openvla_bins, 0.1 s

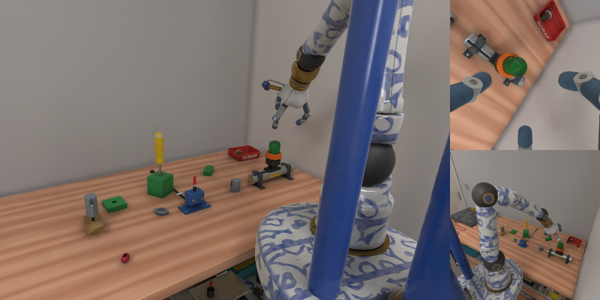R 195 -106 1053, -13 57 81, 67 -55 50, 82, tips 0 -49 146, 42 24 146, -42 24 147. Base. Camera 506, 4 -94 -34

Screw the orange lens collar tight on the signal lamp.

done
